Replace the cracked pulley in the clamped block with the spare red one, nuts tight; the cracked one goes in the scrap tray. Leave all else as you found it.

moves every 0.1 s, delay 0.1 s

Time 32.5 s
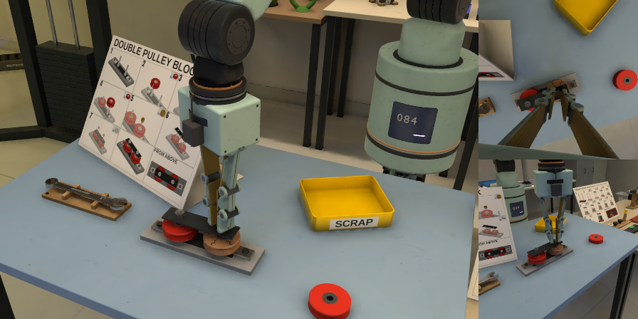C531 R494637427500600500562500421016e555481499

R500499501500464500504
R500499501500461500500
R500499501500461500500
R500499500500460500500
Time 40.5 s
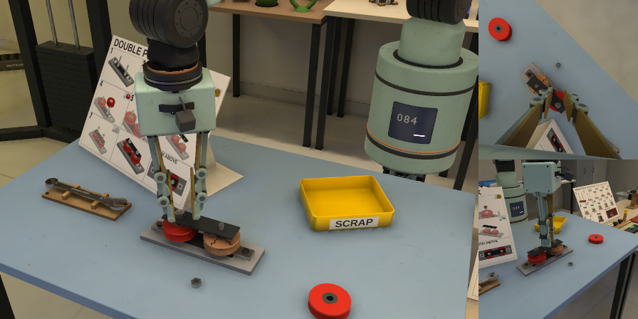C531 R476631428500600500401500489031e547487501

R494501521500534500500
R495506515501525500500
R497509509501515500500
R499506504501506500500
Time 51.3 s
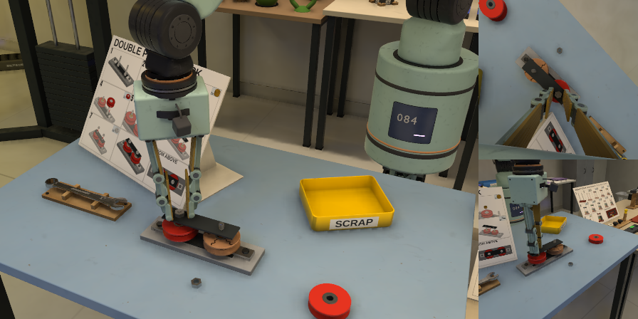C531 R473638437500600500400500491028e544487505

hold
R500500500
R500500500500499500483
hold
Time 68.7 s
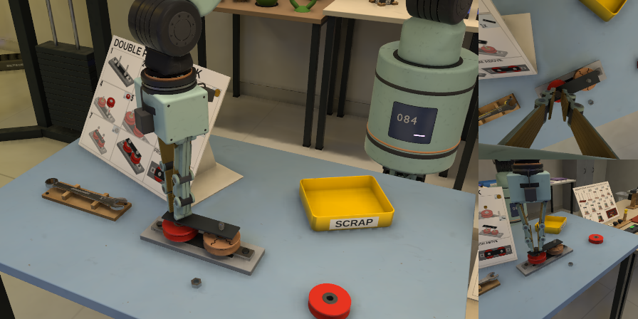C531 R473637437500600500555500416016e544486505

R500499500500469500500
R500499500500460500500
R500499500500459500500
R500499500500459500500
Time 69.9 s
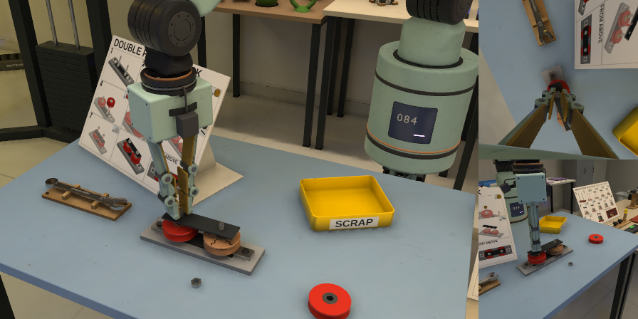C531 R473637437500600500570500572016e544487505

R500497500500459500500
R500497500500459500500
R500497500500459500500
R500496500500459500500
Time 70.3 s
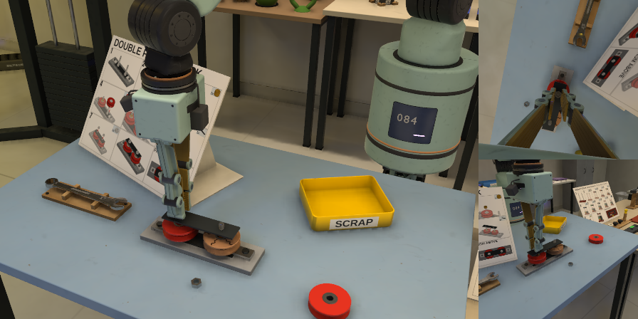C531 R473637437500600500515500599016e544486505

R500496500500459500500
R500496500500459500500
R500497501500471500500
R500501501500488500500
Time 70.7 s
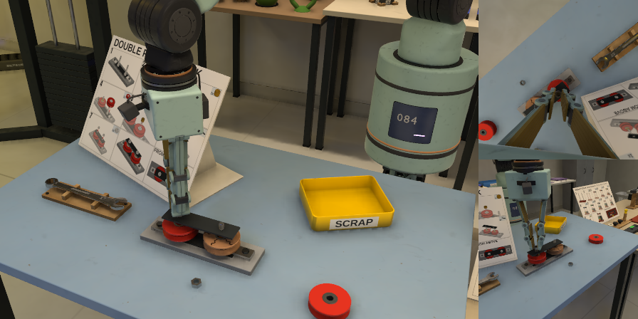C531 R473636437500600500460500592016e544486505

hold
hold
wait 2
R500501500
hold
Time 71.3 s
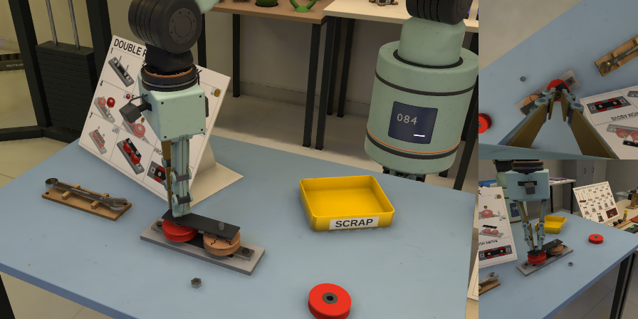C531 R473636437500600500458500591016e544486505

R500501500
hold
hold
R500492500
R500485498500501500500
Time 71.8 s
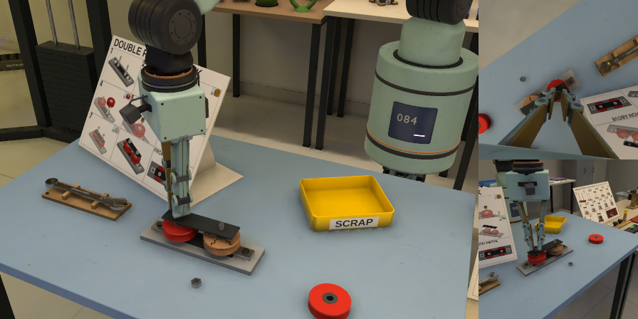C531 R473636437500600500459500591016e544486505

R498484491500503500500
R495490480500506499500
R491496467501510499500
R488501458500513500500
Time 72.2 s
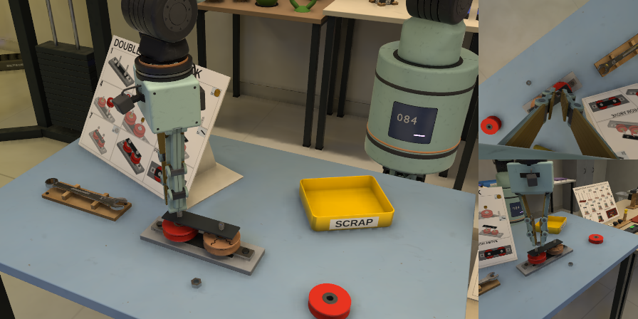C531 R471630429501600500467500594016e544489502

R489513459500515501500
R492523467499515501500
R495535481498515502500
R497542492498514502500
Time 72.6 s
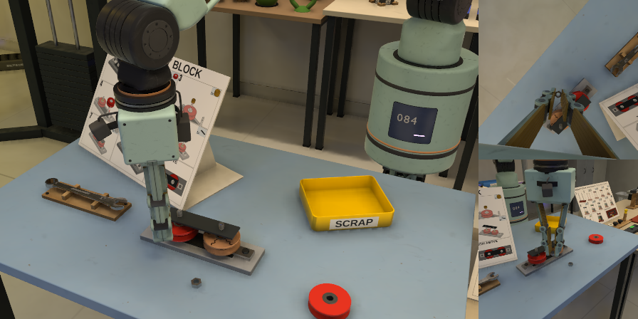C531 R468636416501600502486498599016e542502494

R499540497498511501500
R500532499498507501500
R500520500
R500512500499501501512
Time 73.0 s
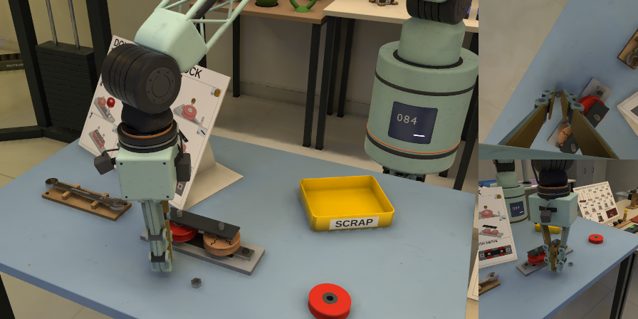C531 R467651415500600500500500600016e539511491

R500506501
hold
R500500500
hold
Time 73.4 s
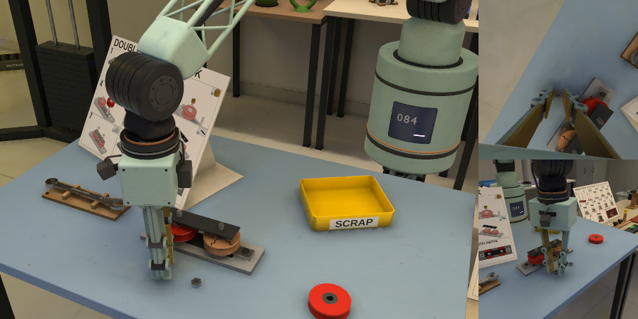C531 R467653415500600500500500600028e539512490

hold
hold
R500492500
R500482500500501500500
R500469500500506500500
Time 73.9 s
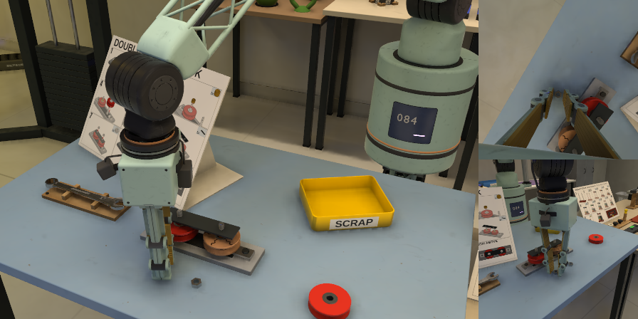C531 R467653415500600500500500600028e539511491

R501462501500511499524
R505459506500514499500
R511463512500515500500
R521475522501516500500
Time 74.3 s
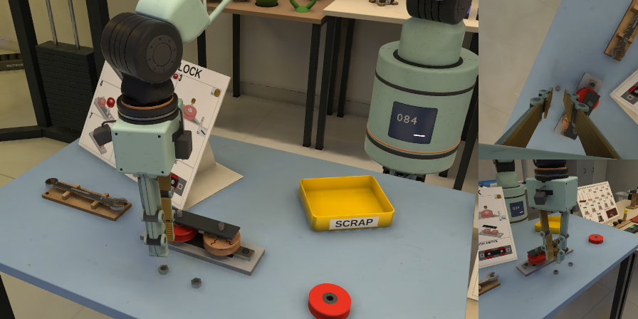C531 R468637416500600499515501599037e542502494

R529487531501516499500
R530496532501513499500
R526501528501511499500
R517506517501507498500
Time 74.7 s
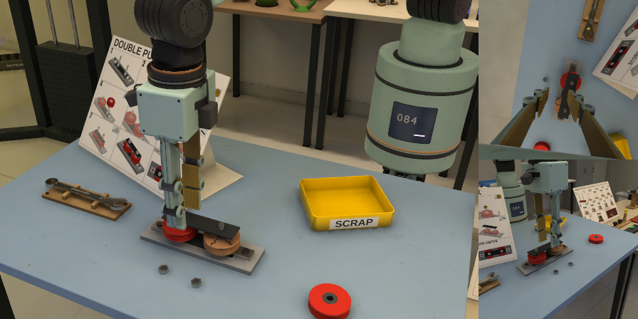C531 R480630429498600499538502592052e551481503

R508509509502503498500
R502508502
R500504500
hold
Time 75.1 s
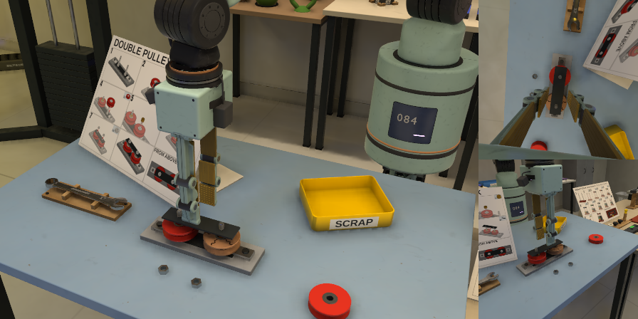C531 R484633432500600500543500590052e551482503

hold
R500507500
R500514500
R500517500
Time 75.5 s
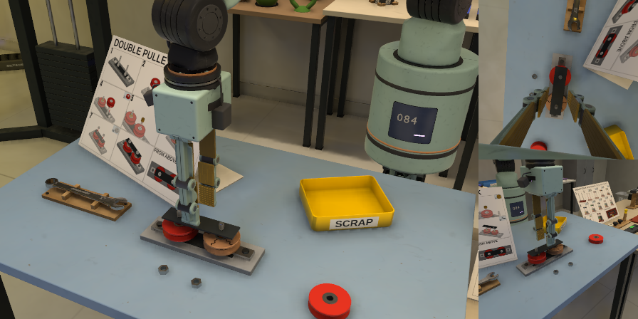C531 R484635432500600500542500591052e550483502

R501513500
R500507500
hold
hold
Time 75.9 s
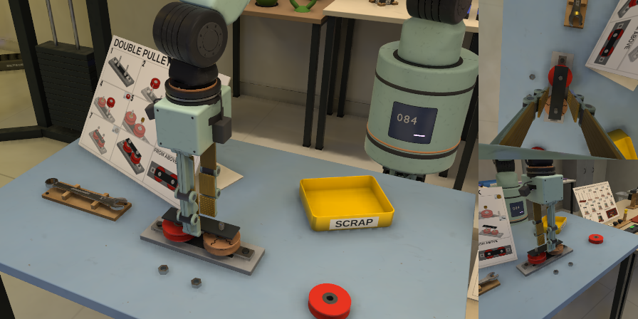C531 R484640432500600500542499591052e549485501

R500500500499500500476
hold
R500500500500500500500
hold
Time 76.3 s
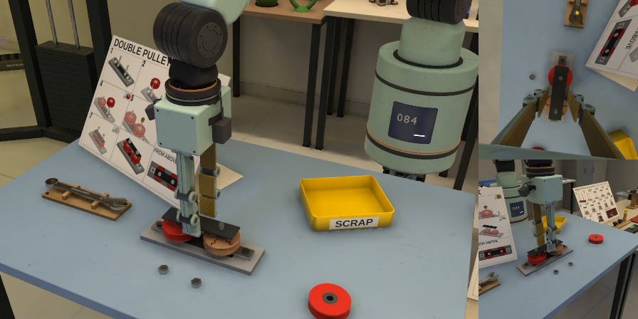C531 R484640432500600500542500591046e549485501

hold
hold
hold
hold
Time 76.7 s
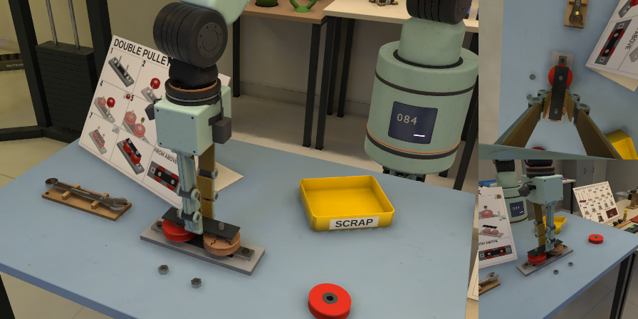C531 R484640432500600500542500591035e549485501

R500500500500500500490
hold
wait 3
R500492500
R501484501
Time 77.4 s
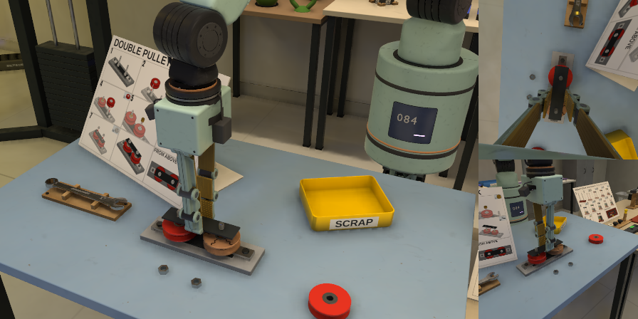C531 R484640432500600500542500591035e549485501

R503477502
R507478505
R519485512
R531494520
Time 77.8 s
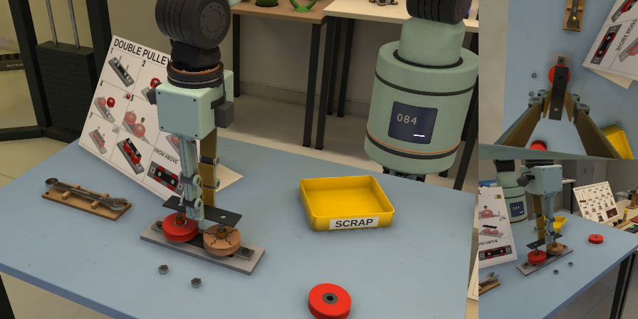C531 R485632433500600499542501591035e552480504

R538498525
R541499527
R538507525
R531518521502501498500
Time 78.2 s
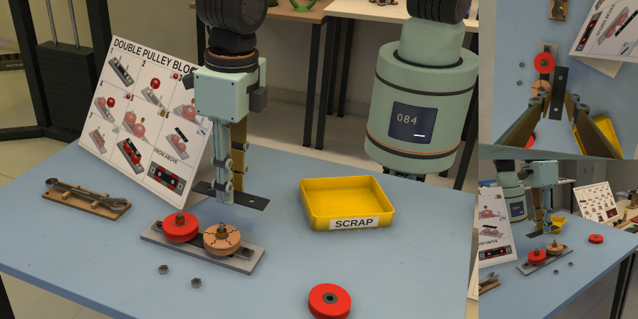C531 R500631443498600498542502591035e560467510

R518531513
R508540506
R503541501
R501532500
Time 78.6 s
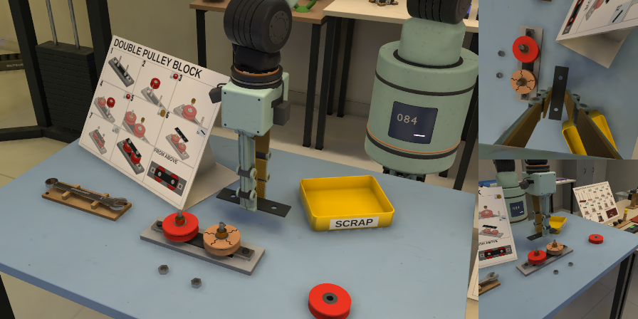C531 R509645450500600501543499590035e559472506

R500520500
R500513500499500501513
hold
R500501500
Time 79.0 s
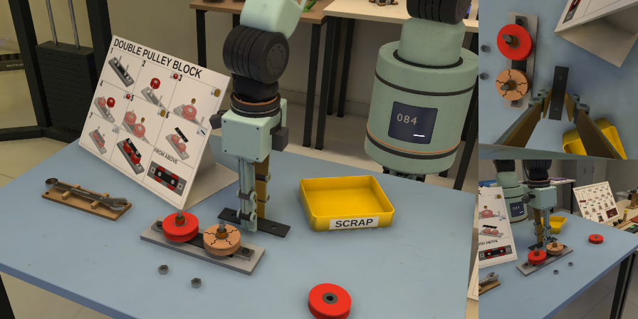C531 R509653449500600500543500590035e557476503

hold
hold
hold
R500491500
R500480500
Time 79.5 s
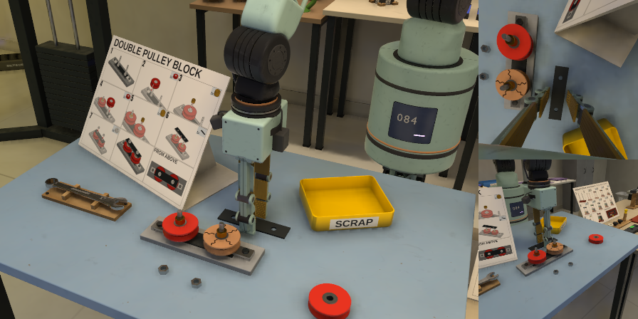C531 R509653449500600500543500590048e557475503

R500464500
R498455498500500500485
R494457491
R487466481
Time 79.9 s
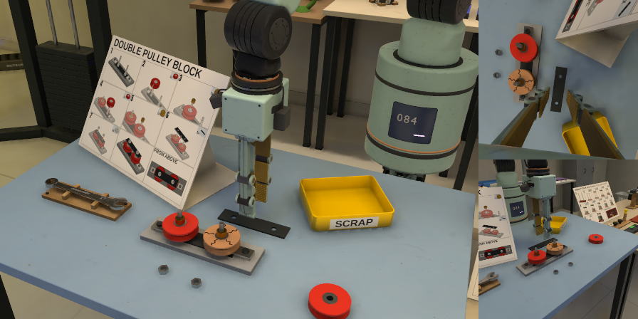C531 R509640449499600499543501590048e562467509

R478482469
R472494462501499499500
R472502461
R477504466
